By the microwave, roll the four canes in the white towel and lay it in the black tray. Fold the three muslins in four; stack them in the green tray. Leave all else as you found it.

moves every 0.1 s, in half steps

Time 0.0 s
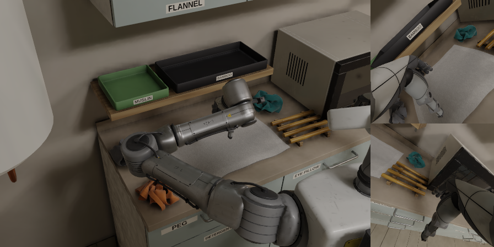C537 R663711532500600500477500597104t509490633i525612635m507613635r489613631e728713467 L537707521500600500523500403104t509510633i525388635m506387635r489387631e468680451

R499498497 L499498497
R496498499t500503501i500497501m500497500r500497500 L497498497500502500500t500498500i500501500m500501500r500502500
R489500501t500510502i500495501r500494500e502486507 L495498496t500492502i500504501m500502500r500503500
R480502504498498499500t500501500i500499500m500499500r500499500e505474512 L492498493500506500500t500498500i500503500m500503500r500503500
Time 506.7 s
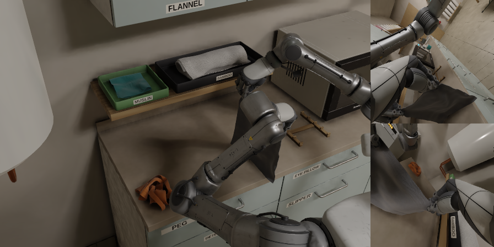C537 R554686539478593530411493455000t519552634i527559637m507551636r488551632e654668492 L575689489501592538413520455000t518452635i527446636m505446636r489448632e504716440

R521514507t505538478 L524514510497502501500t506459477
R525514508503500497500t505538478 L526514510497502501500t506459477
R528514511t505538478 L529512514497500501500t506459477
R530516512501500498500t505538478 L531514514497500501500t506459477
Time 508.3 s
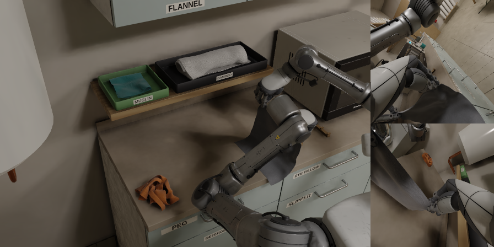C537 R574702550483593534411501455000t519552634i527559637m507551636r488551632e668676492 L597705501500595531412515455000t518452635i527446636m505446636r489448632e520721446

R520524509t505538478 L522526511499500497500t506459477
R522526509501500498500t505538478 L522524509t506459477
R522524509501500498500t505538478 L522526509t506459477
R518524508501500496500t505538478 L522524509t506459477
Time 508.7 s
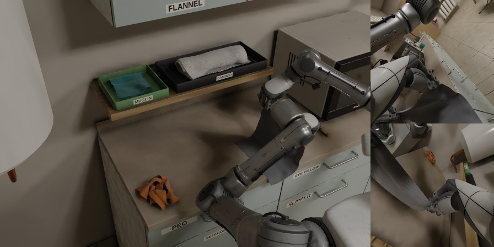C537 R579708553485593534411502455000t519552634i527559637m507552636r488551632e670678492 L602712504501595530412515455000t518452635i527446636m505446636r489448632e523724445

R515522505t505538478 L518522508t506459477
R513516504t505538478 L513516506t506459477
R510510503503500499500t505538478 L510510503t506459477
R504506499t505538478 L506506500t506459477
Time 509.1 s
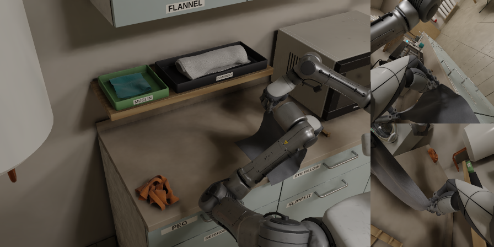C537 R582712554486593535411504455000t519552634i527559637m507552636r488551632e671680492 L605715506501595530412515455000t518452635i527446636m505446636r489448632e526726445

Rt505538478 Lt506459477
R501498498t505538478 Lt506459477
Rt505538478 Lt506459477
Rt505538478 Lt506459477
Rt505538478 Lt506459477
Rt505538478 Lt506459477
R497498497t505538478 L499498497t506459477
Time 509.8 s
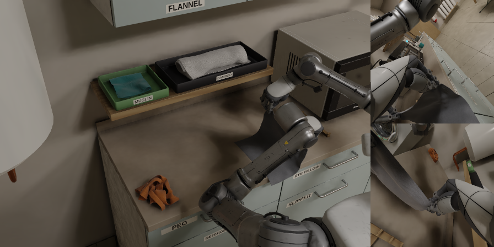C537 R582712555486593535411504455000t519552634i527559637m507552636r488551632e671681492 L605716506501595530412515455000t518452635i527446636m505446636r489448632e526726444

Rt505538478 L497498497t506459477
Rt505538478 Lt506459477
R499496496t505538478 Lt506459477
Rt505538478 Lt506459477
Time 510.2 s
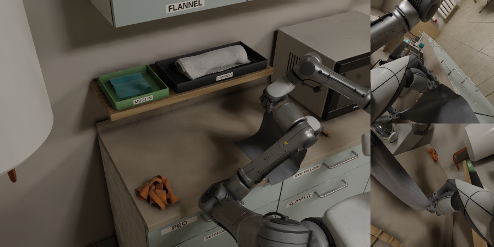C537 R582712554486593535411504455000t519552634i527559637m507552636r488551632e671680492 L605716506501595530412515455000t518452635i527446636m505446636r489448632e526726444

Rt505538478 Lt506459477
Rt505538478 Lt506459477
Rt505538478 Lt506459477
R497500497t505538478 L499500497t506459477
R495500496501500498500t505538478 L495500496499500497500t506459477
R492504493501500496500t505538478 L491502495501500496500t506459477
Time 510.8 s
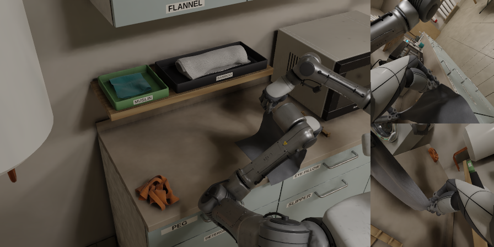C537 R581712554487593535411504455000t519552634i527559637m507552636r488551632e671680492 L605716506502595530412516455000t518452635i527446636m505446636r489448632e525726444

R486504491502500494500t505538478 L488504492t506459477
R482506490502500492500t505538478 L486506491502502494500t506459477
R482508490502500492500t505538478 L484508491502502494500t506459477
R480510489502500492500t505538478 L482510490504500495500t506459477
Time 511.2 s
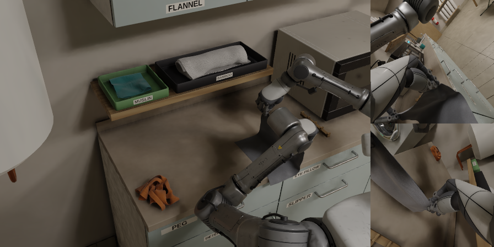C537 R578715553492593537411510455000t519552634i527559637m507552636r488551632e668680492 L602718504505595531413520456000t518452635i527446636m505446636r489448632e523729441

R480510489502500492500t505538478 L482508490504500495500t506459477
R480510489502500492500t505537478 L482510490502500492500t506459477
R481514488502500492500t505537478 L481510488502500492500t506459477
R479516487502500492500t505537478 L481514488504500495500t506459477
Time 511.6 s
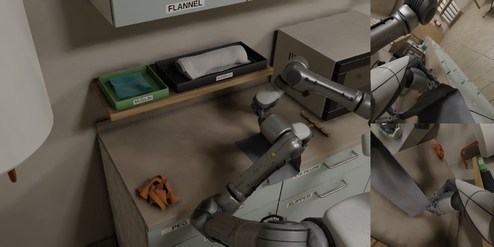C537 R574718551497592538412515455000t519552634i527559637m507552636r488551632e664680492 L598720502510594534414525456000t518452635i527446636m505446636r489448632e519734435

R477516486504500493500t505537478 L479516487504500495500t506459477
R477518486504500493500t505537478 L478518489502500492500t506459477
R475518486502500492500t505537479 L476518488502500492500t506459477
R475520486502500494500t505537479 L479518487504500493500t506459477
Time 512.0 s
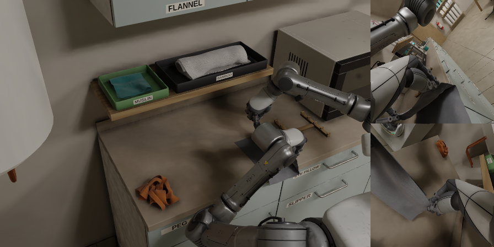C537 R570721549501592540413520456000t519552634i527559637m507552636r488551632e659681492 L594723501513592536415529456000t518452635i527446636m505446636r489448632e515739429

R477520486502500494500t505537479 L479518487504500495500t506459477
R479520487502500492500t505537478 L481518488502500494500t506459477e490524465
R480518489502500492500t505537478 L480518489502500494500t506459477
R482520490502500492500t505537479 L482518490502500492500t506459477
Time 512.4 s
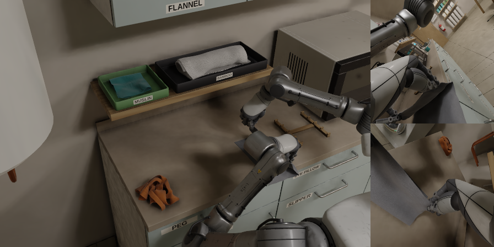C537 R565726547506591541414525456000t519553634i527559637m507552636r488551632e654682491 L589728498518591538416534457000t518452635i527446636m505446636r489448632e513743421

R481520488502500494500t505537479 L482520490504500495500t506459477
R483520488500502494500t505537479 L482520490504500495500t506459477
R483520488500502494500t505537479 L484520491504500495500t506459477
R484518491502500494500t505537479 L486518491502500494500t506459477
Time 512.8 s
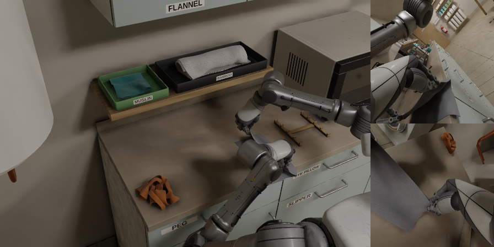C537 R561731545511591541415529457000t519553634i527559637m507552636r488551632e649683490 L586732497521589540418539458000t518452635i527446636m505446636r489448632e510747414

R486518491502500494500t505537479e472498495 L488518492502500494500t506459477
R490516493500500494500t505537479 L488516492t506459477
R490514493500500494500t505537479 L490516493501500496500t506459477
R488516490502500494500t505537479 L490516493504500495500t506459477
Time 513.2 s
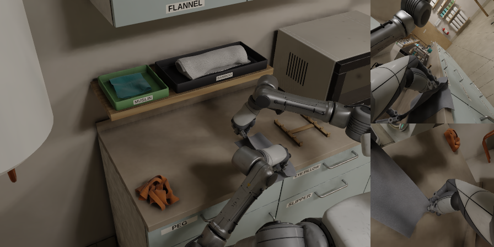C537 R558735544515590541416533457000t519553634i527559637m507552636r488551632e644683489 L583736495524588541419542459000t518452635i527446636m505446636r489448632e509750408

R490516493502500494500t505537479 L492518493504500495500t506459477
R492516493499502496500t505537479 L492516493501500496500t506459477
R492514493499502496500t505537479 L494514494501500496500t506459477
R494514494501500496500t505537479 L494512494501500496500t506459477
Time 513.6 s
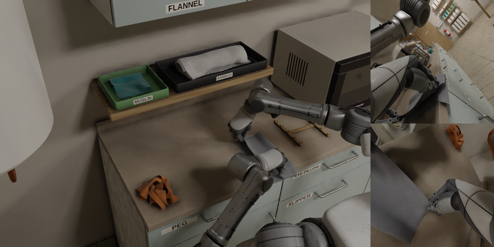C537 R556738543518589541417536458000t519553634i527559637m507552636r488551632e640684488 L581739494527586543421545459000t518452635i527446636m505446636r489448632e507752402

R496510494501500496500t505537479 L496512494503500497500t506459477
R497508495501500496500t505537479 L497508495t506459477
R499504496t505537479 L499504497501500498500t506459477
Rt505537479 L501502498t506459477
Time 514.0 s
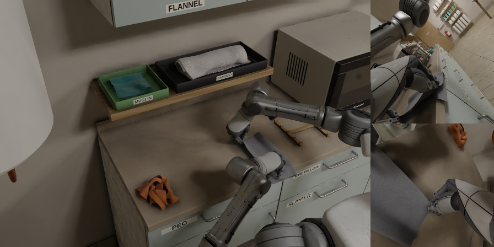C537 R555740542520589542417538458000t519553634i527559637m507552636r488551632e637685487 L580741494528585543421547460000t518452635i527446636m505446636r489448632e507753399

Rt505537479 Lt506459477
Rt505537479 Lt506459477
Rt505537479 Lt506459477
Rt505537479 Lt506459477
Rt505537479 Lt506459477
Rt505537479 L503498499t506459477
R505498497t505537479 L504498499t506459477
Rt505537479 Lt506459477
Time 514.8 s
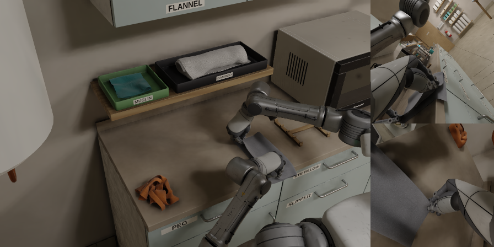C537 R555740542520589542417538458000t519553634i527559637m507552636r488551632e638685487 L580741494528585543421547460000t518452635i527446636m505446636r489448632e507753399

Rt505537479 Lt506459477
R503498499t505537479 Lt506459477
Rt505537479 Lt506459477
Rt504534481i493474488m498488493r500501500 Lt505462479i492522489m500512493r500499500
R501494496t501516491i496486494m499498496r500508500 L501496498t502479489i495511494m501502496r500493500
R499492496t498491499i499503498m499511499r500519502 L499494497t498506498i498492499m502489499r500482502
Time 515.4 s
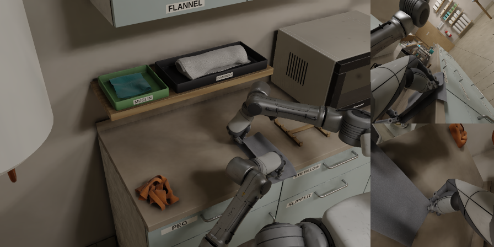C537 R555740542520589542417538458000t519553634i527561637m508553636r488553632e638685487 L581741494528586543421547460000t518452635i527445636m503448635r489449631e507753399

Rt497481500i498511498m500516499r500519500 Lt497517500i499488499m504481500r500480501
Rt496474501i497515499m499515499 Lt496522501i499484500m502481501r500487500
Rt496477501i498511499m500515500 Lt497519501i499486500r500494498
Rt498490501i499503500m499506501 Lt499507500i499494500m500497500
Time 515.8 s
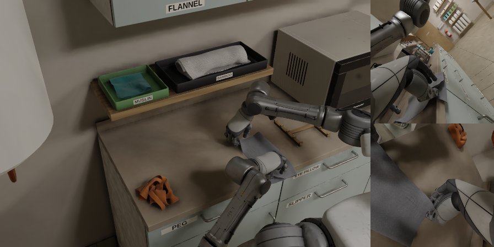C537 R555740542520589542417538458026t515530634i525574636m506570634r488572632e637684487 L580741494529585543421547460026t515470634i525429636m507427635r489429632e507753399

Rt500499501i500498500m500502501 Lt500501500m500501500
Lt500498500
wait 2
Lt500499500
R501496496 L501498496
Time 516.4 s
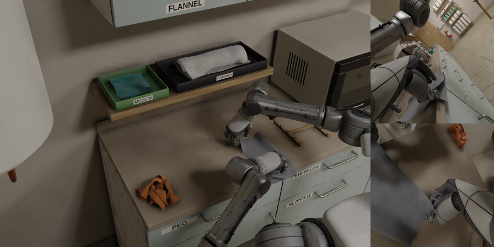C537 R555740542520589542417538458027t515529635i525572636m506572635r488572632e637684487 L580741494529585543421547460027t515471634i524428635m507428635r489428631e507753399

R497496495 L497498495
R490496493r500501500 L490496493t500501500m500499500
R485496489 L485496489
R481496486i500501500m500501500 L481496486r500499500
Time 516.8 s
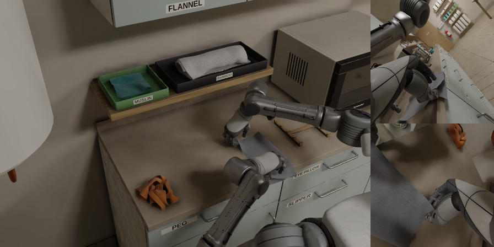C537 R553739541520589541417538458027t515529635i525572636m506572635r488573632e635684487 L578740493528585543421547460027t515471634i524428635m507428635r489428631e505752398

R480494485 L481494486e488496486
R481492488t500499500r500501500 L481492486t500501500i501499500m500499500r500498500e490496486
R483484488497500501500m500501500 L482488484500498500500e490498486
R485478489497502503500t500498500i500501500m500501500r500501500 L485484481499494497500t500501500i500498500e492500487
